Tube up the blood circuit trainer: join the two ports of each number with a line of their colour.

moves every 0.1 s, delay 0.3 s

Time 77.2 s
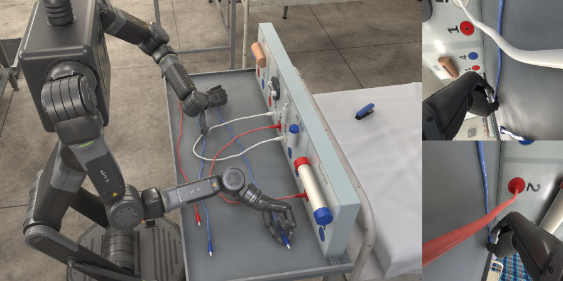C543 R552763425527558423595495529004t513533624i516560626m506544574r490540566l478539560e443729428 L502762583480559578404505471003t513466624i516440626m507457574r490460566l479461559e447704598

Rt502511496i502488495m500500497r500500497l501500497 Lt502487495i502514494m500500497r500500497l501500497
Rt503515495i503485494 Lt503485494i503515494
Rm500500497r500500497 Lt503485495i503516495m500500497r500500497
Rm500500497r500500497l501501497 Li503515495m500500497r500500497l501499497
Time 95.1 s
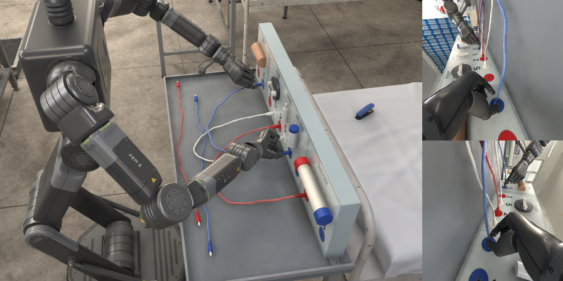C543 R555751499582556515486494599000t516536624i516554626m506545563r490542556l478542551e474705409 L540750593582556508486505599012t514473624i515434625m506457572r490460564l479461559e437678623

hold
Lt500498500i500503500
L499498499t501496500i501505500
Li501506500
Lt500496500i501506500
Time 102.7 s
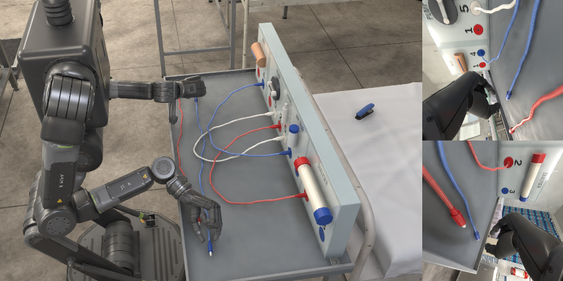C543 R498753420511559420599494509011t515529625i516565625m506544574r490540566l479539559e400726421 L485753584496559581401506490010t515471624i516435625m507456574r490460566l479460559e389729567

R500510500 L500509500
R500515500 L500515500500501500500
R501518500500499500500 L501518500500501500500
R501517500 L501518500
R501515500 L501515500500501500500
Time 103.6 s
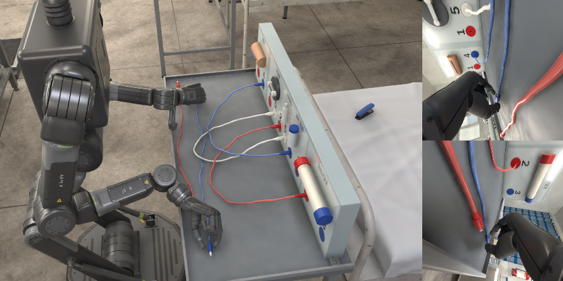C543 R498761420511558420599494510011t515529625i516565625m506544574r490540566l479539559e399726421 L485761584497559581400505492010t515471624i516435625m507456574r490460566l479460559e388729567

Rt503500500
Rt504500499 Lt503500500
hold
Rt503506500i500496500 Lt502496500i500503500
Rt503504500
Ri500495500 Li500503500
Rt502505500i500495500 Lt502496500i500504500
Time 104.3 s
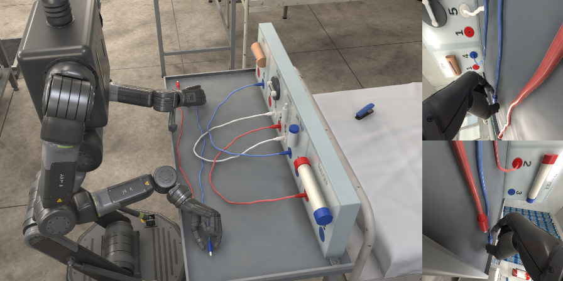C543 R498763420511558420599494509012t513528624i516565625m506544574r490540566l479539559e400727421 L485762584497559581400505493010t513471624i516435625m507456574r490460566l479460559e388729567

Ri500495500 Lt502496500
Ri501494500 Lt502496500i500504500
Rt502505500i501493500 Lt502495500i501505500
Rt502504499i501495498 Lt502497500
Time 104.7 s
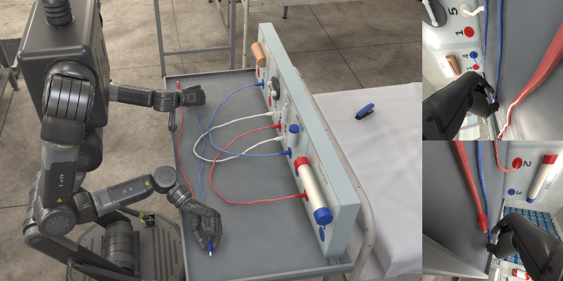C543 R498763420511558420599494509006t513532624i515561626m506544574r490540566l479539559e400727421 L484762584497559581400505493006t513468624i516438625m507456574r490460566l479460559e388729567

Rt503510497i502490496m500500497r500500498l500500498 Lt502496499i501504499r500500499
Rt503515495i503485494r500500497 Lt502491497i501509497m500500498r500500497l500500498
Ri503485494m500500497l501500497 Lt503486495i502514494m500500497
Rt503515495i503484494m500500497r500500497 Lm500500497r500500497l501500497
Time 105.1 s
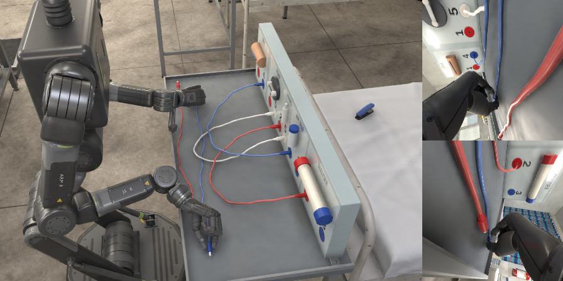C543 R498763420511558420599494510003t513534625i516558627m506544574r490540566l479539559e400727421 L485762584497559581400505493002t513466625i516441626m507456574r490460566l479460559e388729567

R500502500500500501500m500500497r500500497l501501498 Lt503485495i503515494m500500497r500500497
Rm500500497l500500498 Lm500500497r500500497l501499498
R499500500m500500497r500500497l500500498 L500499500m500500497r500500497l500500498
R497497501 L498496499
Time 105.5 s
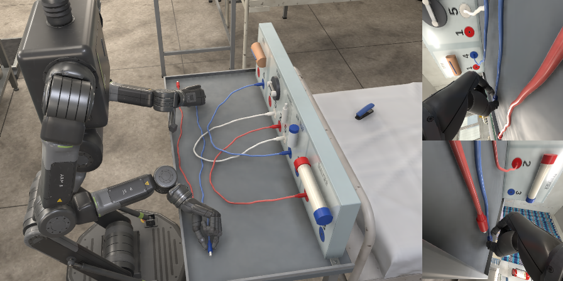C543 R498762420511558420599494510000t514535624i516558626m506544571r490540563l479539556e400727421 L485762584497559581400506493000t514464624i516442625m507456571r490460563l479460557e388729567

R494491501500498501500m500500497r500501497l500501498 L494490497500502500500i502514495m500500497r500500497l500500498
R492482501500497500500t502512496i501486495m500500497l500501498 L490481496500503500500t502490497i501510497m500500497l500499498
R491471502500496500500t502508498i500491497 L485471495500504501500t501494498i500506498m500500497r500499498l500499498
R491461502500495501500t501506498i500492497m500501498r499501499l500501499 L481461493500504501500i500507498e481492509
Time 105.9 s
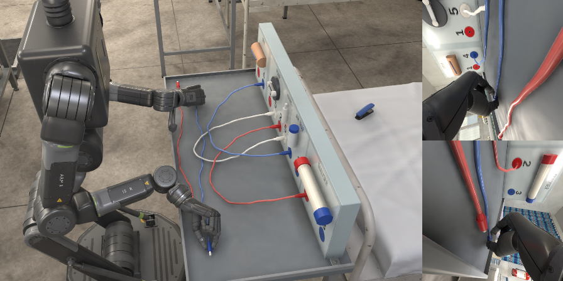C543 R498762420511558420599494509000t514535624i517558626m506544567r490540560l479540554e399726421 L484762584497559581400505493000t514464624i517442625m507456568r490460560l479460554e387729567

R495457501500492501500t502507498r499502499e494492481 L479458489500507501500r499498499e479490512
R499459498500489501500i501492498m500500501r499501500e497489473 L480460485500510500500t502491498i501508498e479489513
R509469494500486501500i501493498l500500501e505488466 L493469483500513501500t502490498i502510497m500499499l500499499
R523481491500484501500e515487461 L513480483500515501500t502489497i502511496r500499499
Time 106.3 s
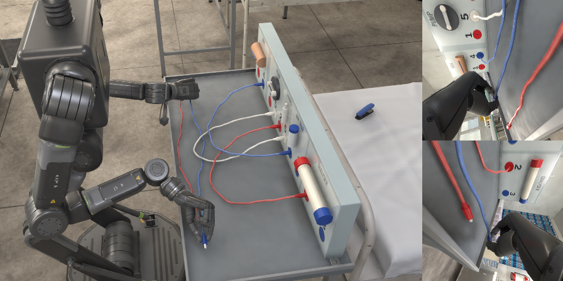C543 R494752421515559420599495515002t514535624i516558626m506544564r490541557l479541552e395724418 L479752582501559581400505498001t514465624i516442625m507456565r490459558l479459552e381726569

R538490489499482500500e526485456 L532490483501517501500t502487496i502513495m500499499
R546495489499480500500t500508498i501492498e532482455 L544496483500518501500t501492497i501508497m500500499r500499499
R547497489500479501500t501510497i502490497m500500499l501500499 L548498479500519501500t501493498i501507498
R542498490500479501500t501511497i502489496r500501499 L546498473500519501500t501492498i501508498m500501500
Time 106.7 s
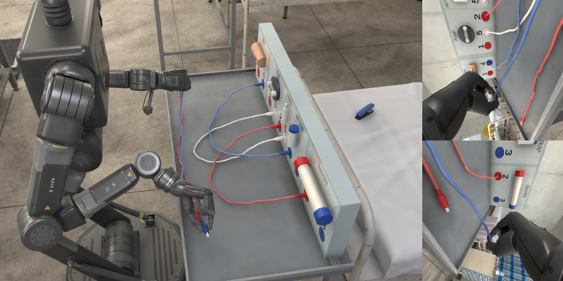C543 R497739419529559425594496533002t514534624i516558626m507544565r490542558l478541552e397720406 L476739575515559579401504515001t514465624i516442626m507455564r490458557l478458552e377724575

R538498490500479501500t501512496i502487495m500501498l500500499 L541498466500520501500t501490497i501510497
R534499491500480501500t501514496i502486495 L538499461499520501500t502489497i502512496
R532500492501480501500t501516495i502485494r500500499 L536500459499519501500t501487496i502513495m500500499
R530501494501479501500 L536501457499519501500t502486496i503514495
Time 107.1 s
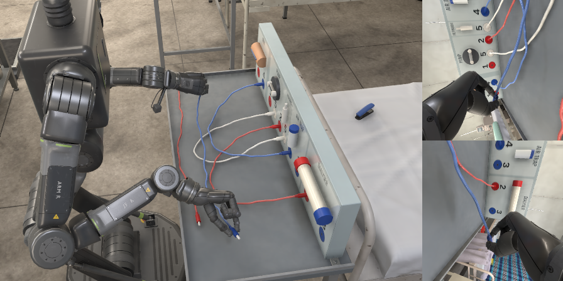C543 R516738415548558434582497557002t514534624i516557626m507544564r490542557l479541552e410711388 L494737566533559574408503539001t514465624i516442626m507455563r490457556l478458551e392727579

R528501495500479501500t502515495l500501499 L535501455499519501500t502485495i503514495
R526501497500480501500 L533502452499519501500
R523502499500481501500 L530503449499518501500
R522503501500481501500 L529504447499518500500
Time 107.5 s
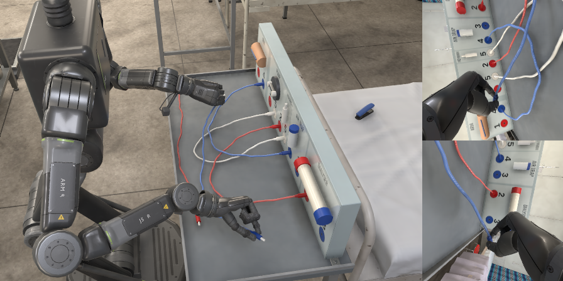C543 R529738413563559450563498578002t513535624i516557626m507545563r490543556l478541552e421697374 L509737550550559563421501561001t514465624i516442625m507455563r490457556l478458551e406728578

R518503502500483501500 L526503452499516500500
R514502501500487501500 L520503462499513501500
R510502503501489501500 L515502470499510501500
R509501503500490500500t503513496i502488496 L512502475499509500500
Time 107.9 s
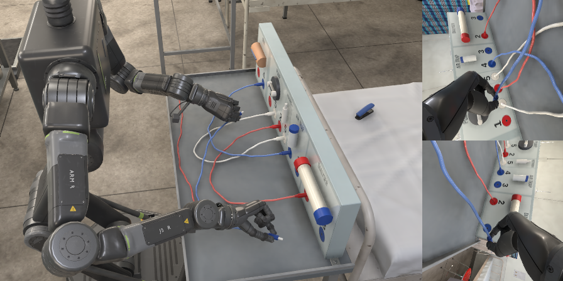C543 R539739413574560468540499592002t513535624i516557626m507545563r490543556l478542551e433682367 L522738529563560549439500579000t513464624i517442626m507455563r490457556l478458551e421728574

R508501502500491500500t502507498i501494498 L511502475499509500500t503492498i499508497m500499500
R506502502500491500500m500499501l501499501 L511502473500509500500t503494499i499507498m500500501
R505503503500491501500i501493498r500500501 L511502472500508501500r500500501l500500501
R505503504500491501500 L510503472499508501500t503493498i501507498m500500502
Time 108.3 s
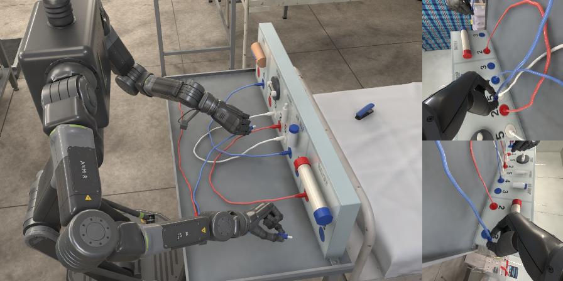C543 R545740413577561481525499597002t513535624i516557626m507545563r490543556l478542551e443673366 L530740515570561538451500587000t513464624i517442626m507455563r490457556l478458551e431727570

R506503505500490501500 L512504467499510501500l501501501
R507506508500486501500 L514506456500513500500
R510508509499485501500 L518506452500514500500t502491497
R513509509499486501500 L520508456499513501500t502490497i502508497
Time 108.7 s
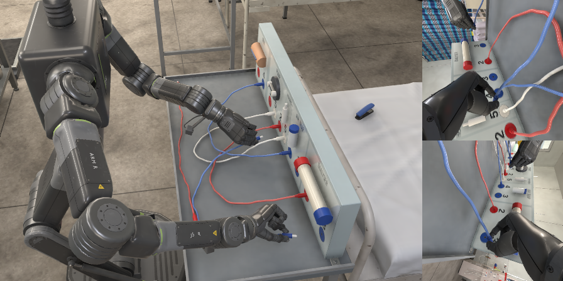C543 R548741414579561490513499599002t514535624i516558626m507544564r490543557l478541552e451666367 L535741503573561530462500592001t514465625i516442626m507455564r490457557l478458552e438725566

R516510507500490501500 L522509468499510501500t502488496i502510496m500500499r500500499l500499499
R519511506500494501500 L523511482t502487496i502512496
R522512506 L524511492t502486495i502513495e520485488
R522511505 L523511496t502485495i502514495m500500499e521483491
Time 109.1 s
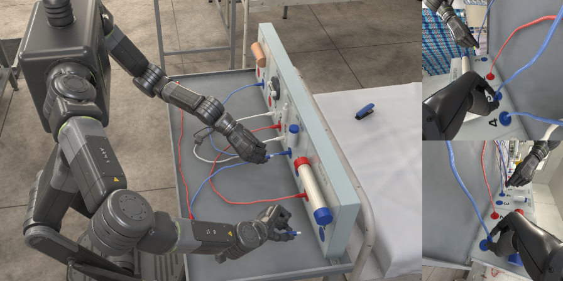C543 R552744417579561505494499600002t514535624i516558626m507544564r490543557l478541552e460665371 L542744485577562517478500598001t514465624i516442626m507455565r490457557l479459552e449720558

R519509504 L520509498r500499499e520483494
R514507502 L514507499t502488496i501512496e516487495
R508503502 L508503500t502489497i501511497e510491497
R503500501 Lt502494498i501506498
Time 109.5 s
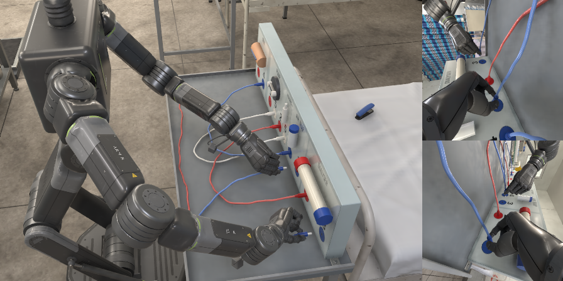C543 R560750420578562509489499599002t514535624i516558626m507544564r490543557l478541552e469669377 L552749479577562514483500598001t514464624i517442625m507455564r490457557l478458551e458714553

L500499501i501507498m499500501r500501500
Lr500501501l500501501
Lt501493498
hold
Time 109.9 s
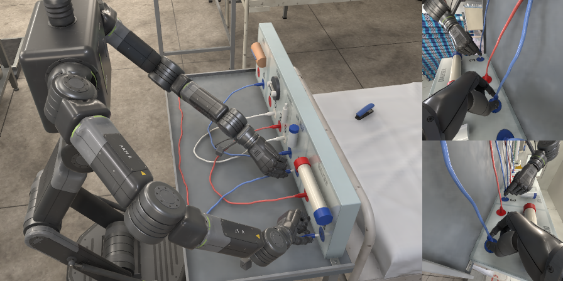C543 R565752420578562509489499599002t514535624i516558626m507544564r490543557l478541552e473672381 L556751479577562513483500598001t514465624i516442626m507455563r490457556l478458551e462710552

hold
R498498500 Lm500501501r500500501
R497498501 L499499502
hold
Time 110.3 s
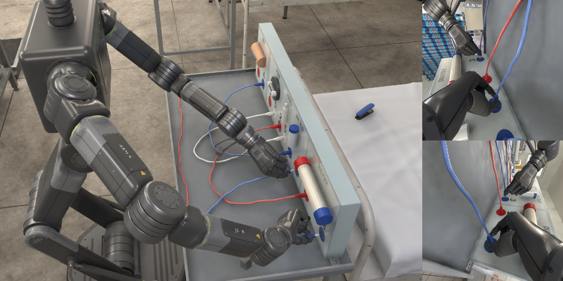C543 R565752420578562509489499599002t514535624i516558626m507544564r490543557l478541552e473672381 L556751479577562513483500599001t514465624i516442626m506455564r490458557l478459552e462710552

R498498501
hold
hold
R501498501500500501500 L501498501500501502500
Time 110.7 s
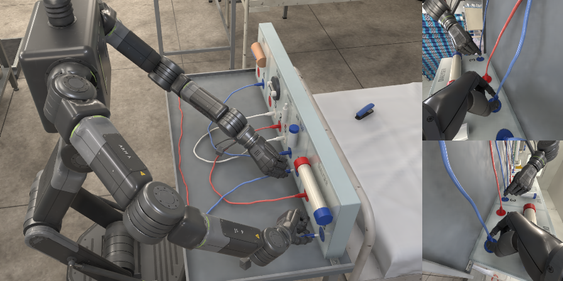C543 R564752420578562509489499599002t514535624i516558626m507544564r490543557l478541552e472672381 L556751479577562513483500598001t514465624i516442626m506456565r490458558l478459552e462710552

R503497502499500502500 L502497501499501504500e512488503
R505497502 L504497502499501504500
R504498502500500501500 L504498502500500502500e511489501
R503499502 L504498501e508491499
R503498502 L503498501e507492499
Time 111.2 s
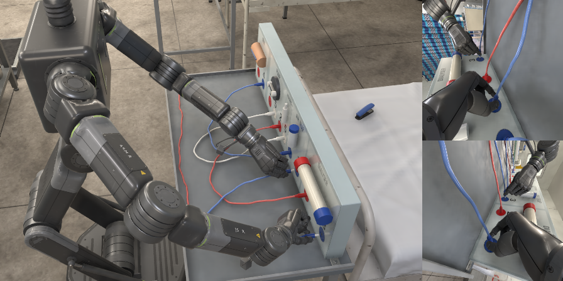C543 R565752420577563509489499599002t514535624i516558626m507544564r490543557l478541552e473671381 L557751479576564512484500599001t514465624i516442626m506456565r490458558l478459552e464708553

R503498501 L503498501e506492500
R503498501 L502499502e506493500
R503498501 L503498502e506492500
R504497501 L503498502t500493498e506493499
